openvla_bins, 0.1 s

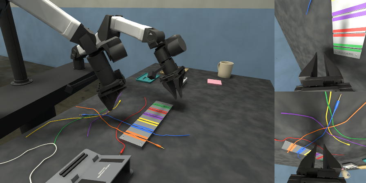R -102 55 642, 38 81 45, -13 -43 89, 21. L 161 16 693, 48 87 13, -72 30 62, 21. Camera 361, 2 -92 -40

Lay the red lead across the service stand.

134 126 125 129 102 116 71 120 123 143 138 103 132 71
